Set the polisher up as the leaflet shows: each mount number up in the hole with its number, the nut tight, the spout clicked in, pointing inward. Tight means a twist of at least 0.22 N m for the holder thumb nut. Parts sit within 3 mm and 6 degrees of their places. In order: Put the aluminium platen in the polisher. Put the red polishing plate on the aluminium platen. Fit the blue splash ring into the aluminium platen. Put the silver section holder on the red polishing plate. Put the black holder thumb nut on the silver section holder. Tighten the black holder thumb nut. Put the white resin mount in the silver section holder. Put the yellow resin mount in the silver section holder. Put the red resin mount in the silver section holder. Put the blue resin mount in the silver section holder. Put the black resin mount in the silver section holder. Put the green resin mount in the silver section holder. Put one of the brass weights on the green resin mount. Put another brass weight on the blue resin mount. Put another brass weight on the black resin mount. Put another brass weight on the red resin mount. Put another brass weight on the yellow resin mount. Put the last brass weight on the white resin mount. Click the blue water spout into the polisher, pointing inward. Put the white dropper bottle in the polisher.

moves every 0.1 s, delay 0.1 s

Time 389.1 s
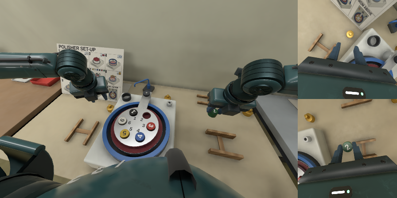C545 R563587318507594533598499480030e624521261 L446586335491593537597499525041e383525289 E512545

R445491500500494500500e465487537 L474502509497515500500
R444492500500494501500e462488535 L481501506498511500500
R444494500500494501500 L492501502
R444496501500493500500 L498500501500502500500
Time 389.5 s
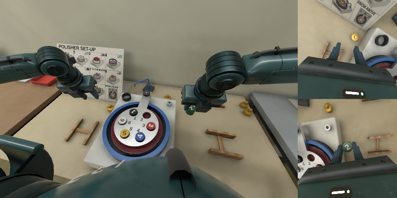C545 R539583318504594533599499489030e609515277 L437587338499594534600499506041e376533277 E512545

R444498500500493500500
R444500500500494501500 L500500500
R444502500500494501500e452498521
R449505500500494500500
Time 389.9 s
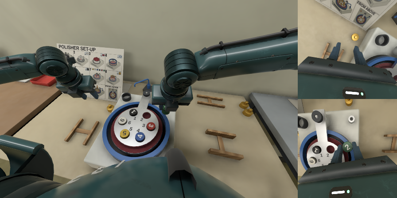C545 R515582318501594533600499498030e590513289 L437587338499594534600499505041e375533276 E512545

R456507500501495500500
R470507500501496501500
R487503500
hold
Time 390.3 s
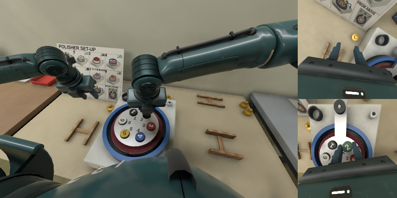C545 R499585318499594534600499505030e573514295 L437587338499594534600499505041e376533276 E512545

R500500500
hold
R500502500
R501506500
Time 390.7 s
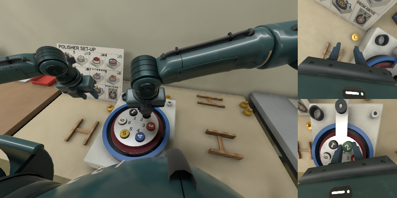C545 R499585318499594534600500505030e573515295 L437587338499594534600499505041e375533276 E512545

R502509499
R501509499
R501509500
R500511500
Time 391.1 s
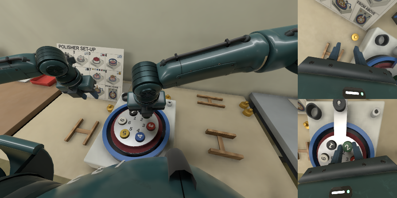C545 R499588317499594534600500505030e573516296 L437587338499594534600499505041e375533276 E512545

R500509500
R500505500
hold
hold
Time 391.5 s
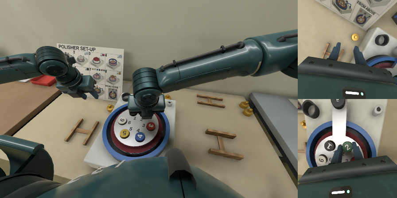C545 R499591317499594534600500505030e572518296 L437587338499594534600499505041e375533276 E512545

R500500500499501500511
hold
R500500500500500500500
hold
R500498500 L502500502500500500493
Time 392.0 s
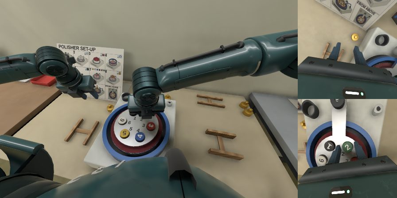C545 R499591317499594534600500504041e572518296 L437587338499594534600499505041e375533276 E512545

R500490500 L513500510
R503482501500501500493 L526500520
R521483506500503500500 L536500527
R540488511500506500500e535491488 L542500530
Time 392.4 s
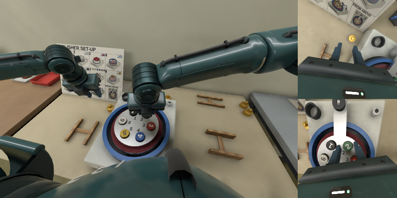C545 R500587317499594534600500504035e573516296 L442587343499594534600499505034e379529283 E512545

R552494514500508500500e542495485 L545500530
R554499515500509500500e543500483 L547500528
R555503515500509500500e542504481 L547502526
R556504515500509500500 L549502524
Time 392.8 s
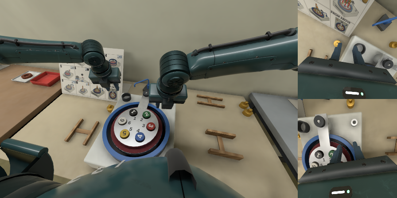C545 R519585323502594534600500493034e589515290 L461587355498594534600500505034e396521302 E512545

R556504515500509500500 L549504521e547493528
R555505515500508500500 L550505518
R555505515500508499500 L550508516
R555506515500509499500 L551510514
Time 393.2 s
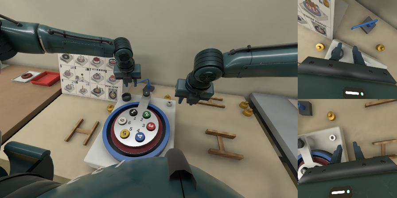C545 R543586329506594533598500481034e606517281 L482589364498594534600500505034e416518314 E512545

R555506515500509500500e524507478 L551512512
R555506514500509500500e521507479 L551514509
R555506515500509500500e518508481 L550517507
R555508515500509500500e515508483 L549520505
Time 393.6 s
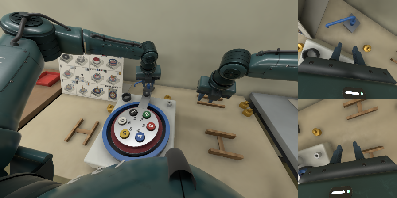C545 R566589336510594532595500469034e617521271 L503594369499594534600500505034e437522322 E512545

R555509515500508499500 L547523503
R554509514500508499500 L544525501
R554510514500509500500 L535523501
R554511514500509500500 L525519500e528513496
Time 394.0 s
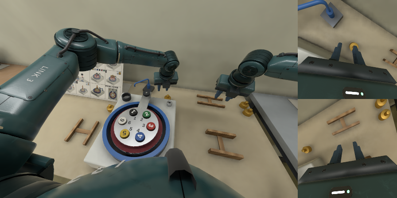C545 R589592342515594530590500457034e623525265 L524603370499594534600499505034e458531323 E512545

R554512515501509499500 L513511500
R553513514501508499500
R553515514500508500500 L500500501
R552516514500509500500e497509506
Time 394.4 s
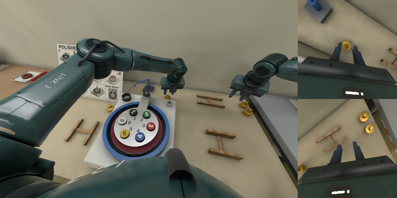C545 R612598348519594528584499446034e625530263 L531609370499594534600499505034e466535322 E512545

R550519514500509500500e494511511 L500500500
R546519513501508499500e493513514
R537518511501506499500
R527515508501505499500
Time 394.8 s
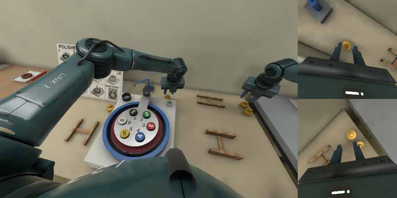C545 R633606354522594525577499436034e623535267 L531609370499594535600499505034e465535322 E512545

R514508504
hold
R500500501500500500500
hold
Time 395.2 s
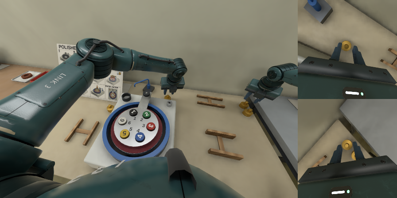C545 R641610355523594525574499432034e621538270 L531609370499594535600499505034e465535322 E512545

hold
L500508500
L500515500
L499518500
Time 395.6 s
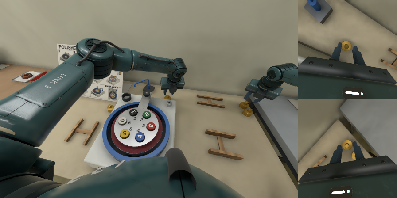C545 R641610356523594524574499432034e621538270 L531610370499594535600499505034e466535322 E512545

L499514500499500500500
L500509500
hold
hold
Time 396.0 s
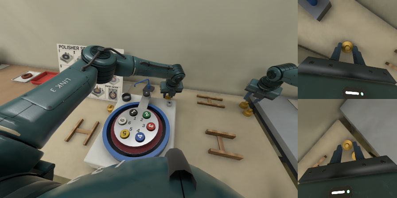C545 R641610356523594524574499432034e621538270 L531616370499594534600499505034e466539322 E512545

L500500500500500500466
hold
hold
hold
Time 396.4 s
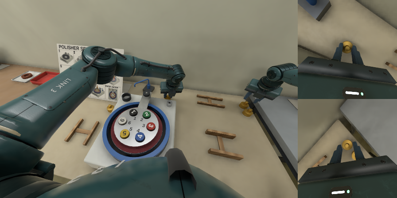C545 R641610356523594524574499432034e621538270 L531616370499594534600499505023e466539322 E512545

hold
hold
L500498499
L500490500
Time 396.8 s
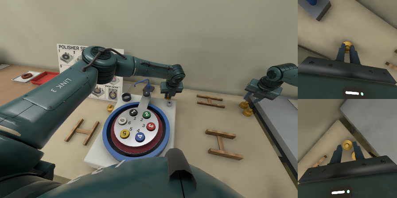C545 R641610356523594524574499432034e621538270 L531616370499594534600499505015e467539322 E512545

L499479500501499500500
L497465496501494500500
L493455490500488500500e494469499
L488453482500485500500e490465498
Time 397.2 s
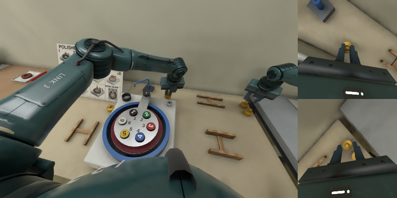C545 R641610356523594524574499432034e621538270 L530606369497594534599499511015e465535322 E512545

L484458473500484501500e485467497
L480464466499484500500e481470497
L477469462499484500500e479472496
L475475459499483500500e479475495
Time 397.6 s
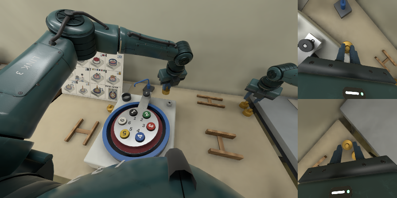C545 R641610356523594524574499432034e621538270 L523589357490594532594499533015e459521321 E512545

L474480457500483501500e480477494
L473483456500484501500e481479493
L473486455499484500500e481482493
L473489454499483500500e482484493
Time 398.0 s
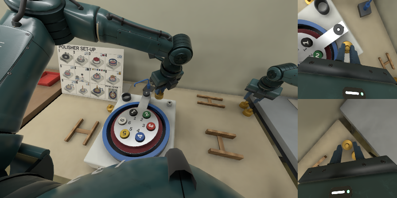C545 R641610356523594524574499432034e621538270 L512581339482594529584499554015e450511318 E512545

L473492454499484501500e485486493
L475494458499486501500e487488494
L479496464499488500500e490491495
L488498478500492500500
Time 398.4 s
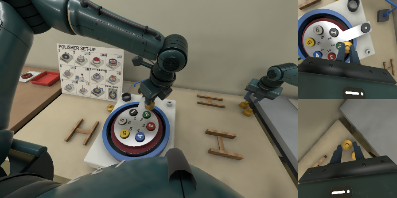C545 R641610356523594524574499432034e621538270 L501578321476594524571500571015e443505315 E512545

hold
R500500500 L500500499
hold
hold
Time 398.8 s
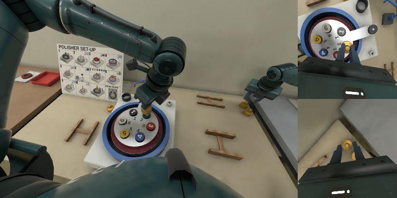C545 R641610356523594524574499432034e621538270 L499578317475594523567500574015e441503315 E512545

hold
R499508501 L500507499
R499515502 L500514499
R499518502 L500515499
R499514501501499500500 L500512500
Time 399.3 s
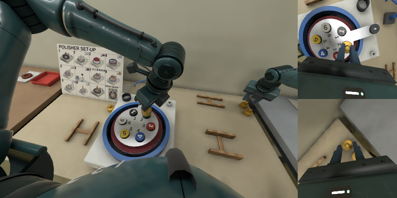C545 R641613356523594524574499432034e620540271 L499581317475594523567500574015e442505316 E512545

R499508501 L500508499
R499503500 L500504499
L500501500
hold
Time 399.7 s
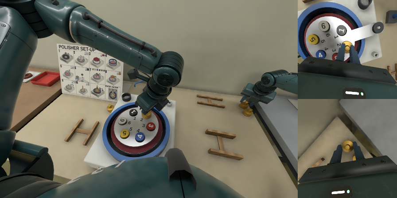C545 R640617356523594525574500433034e620542271 L499584317475594523567500574015e443507317 E512545

hold
R500500500500500500466 L500500500500500500512
hold
hold
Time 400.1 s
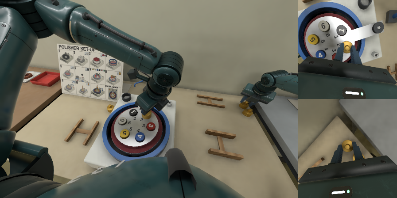C545 R640617356523594525574500433027e620542271 L499584317475594523567500574026e443507317 E512545

hold
hold
hold
R500498500 L500498500
R500490500 L500489500
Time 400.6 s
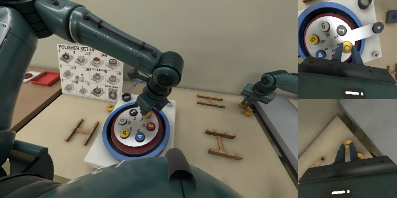C545 R640617356523594525574500433015e620542271 L499584317475594523567500574027e443507317 E512545

R498480500 L497479502500500500507
R485470494500495500500 L484481510500502500500
R471465488500490500500e512476481 L470490519500504500500e463498493
R460467483500488500500 L459502525500505500500e454505493
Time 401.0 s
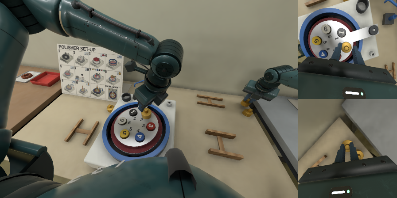C545 R638610355522594526576500435015e622538269 L496578319475594523568500573034e438505315 E512545

R453472481500487500500 L456509527500505500500e452511492
R451477480499487500500 L456514528500505500500e454515491
R450480479499487500500 L456516528500505500500e456517489
R449482479500487501500 L457518527500506500500e460519488
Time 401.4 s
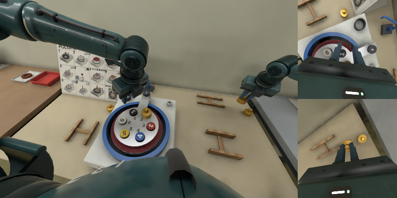C545 R620598348518594530586500450015e626530260 L479581330477594525573500568034e419508311 E512545

R448484478500487501500 L458521527501506501500e464519487
R448486478499487500500 L460525526501505501500e468520487
R448487479499487500500 L462529524500505500500e473520488
R447488479500486500500 L466534521500505500500e476526490
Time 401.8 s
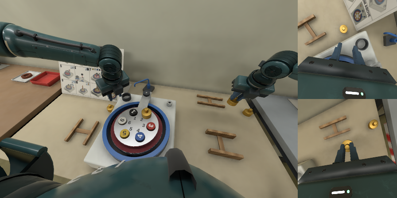C545 R598591339512594532594500467015e628526256 L461590341479594527579500562034e403516306 E512545

R447489478500486500500 L471537518501505500500e482528493
R448490478500487500500 L480536513501504500500e490523497
R448490478500487501500 L488529508501503500500e496516500
R447491477499487501500 L495517503500502500500
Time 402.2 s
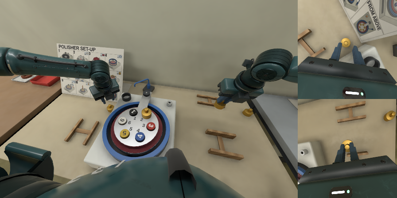C545 R577586330505594534599499486015e626522258 L449605349481594528583500556034e395527303 E512545

R447492477499487500500 L498506501500501500500
R447493478500487500500
R448493478500487500500
R448494477500487500500 L501499500
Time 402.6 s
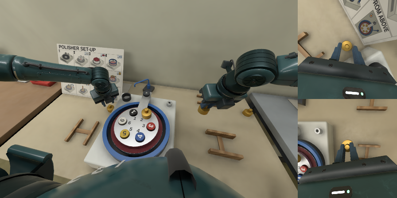C545 R554583320499594534600500505015e620518266 L447610350482594528584500554034e395529303 E512545

R448495477500487500500e472487525
R447495477500487501500e468487525
R447495478500487501500e465487525
R447495477500487500500
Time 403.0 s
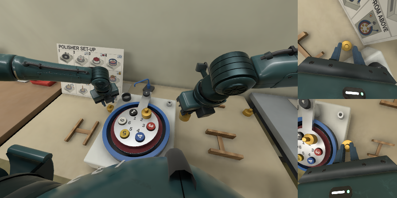C545 R532580310493594533597499523015e608513277 L447609350482594528584500554034e395529303 E512545

R447496477500487500500
R447497477500487500500
R449498478499487501500
R454498479500488501500
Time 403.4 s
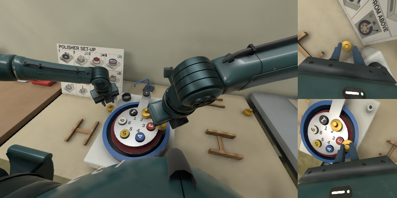C545 R510579301487594531591499541015e590509287 L447609350482594528584500554034e395529303 E512545

R461498483500490501500
R477499490500494500500
R492499496
hold
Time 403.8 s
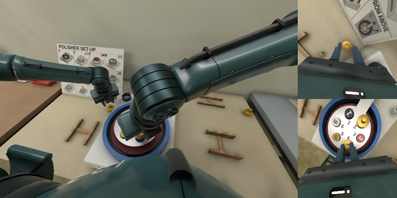C545 R494579294482594528584500554015e576508292 L448609350482594528584500554034e395529303 E512545

hold
hold
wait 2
R500500501
hold
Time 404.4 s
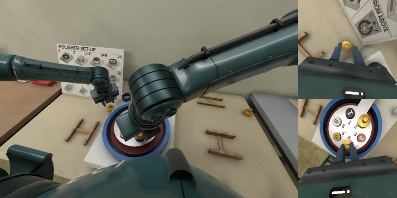C545 R494579293482594528584500554015e575508292 L447609350482594528584500554034e395529303 E512545

R500500500
hold
hold
R501506499e499500500 L500507500
R501512499e498502501 L500514500
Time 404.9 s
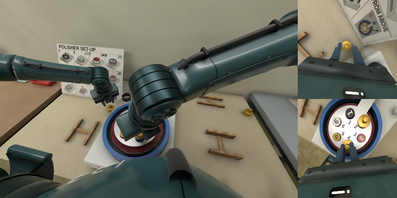C545 R494579294482594528584500554015e575509292 L447609350482594529584500554034e395529303 E512545

R500513499 L500517500e501512503
R500511499 L500514500501500500500e499513501
R500507499 L499509499
R500504500 L500503499
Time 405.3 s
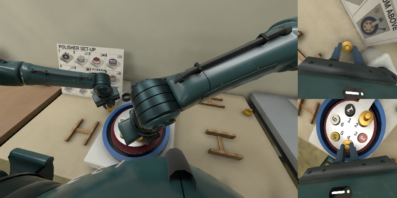C545 R494584293482594528584500554015e574509293 L447615350482594529584500554034e395533304 E512545

R500501500
hold
R500501500500500500512 L500500500500500500466
hold
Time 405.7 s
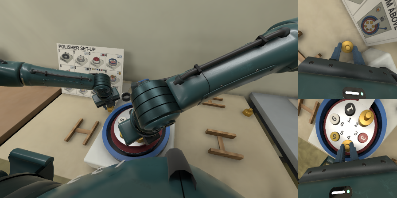C545 R494584293482594529584500554016e574510293 L447616350482594529584499554034e395534304 E512545

R500501500
hold
hold
hold
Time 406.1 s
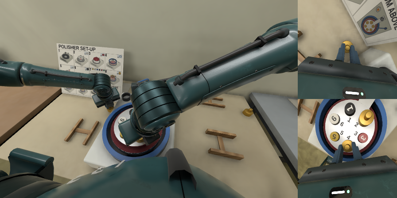C545 R494585293482594529584500554027e574510293 L447616350482594529584499554015e395534304 E512545

R500498500 L500498500
R500488500 L500490501
R504478501500501500507 L500479500
R520477506500504500500 L503464498500495500500
R537481513500508500500 L507453494500490500500
